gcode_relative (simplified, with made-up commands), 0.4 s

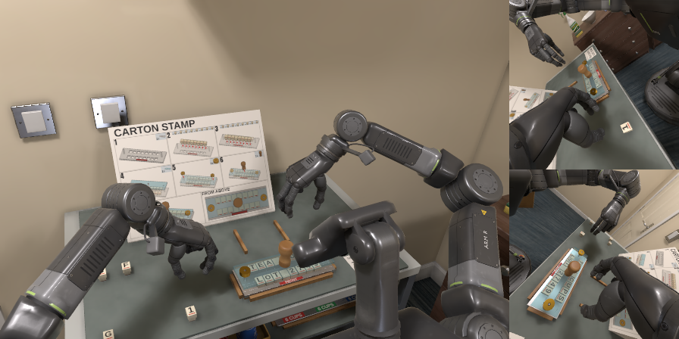R 497 -81 158, 0 1 -100, 1 100 1, 60, tips 15 9 124, 24 84 126, 7 84 125, -10 41 66, -21 39 59. L 437 202 110, 0 0 -100, -8 100 0, 33, tips 15 -23 124, 24 -71 126, 7 -71 126, -10 -41 65, -21 -39 59. Base. Camera -158 330 723, 78 -34 -52, -38 -93 4

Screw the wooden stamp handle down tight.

T1 G91 G1 X25.1 Y-32.6 Z18.1 A-0.4 B0.2 C-3.0 S60.4
T2 G91 G1 X0.0 Y-0.5 Z0.1 A0.0 B0.0 C0.0 S33.4
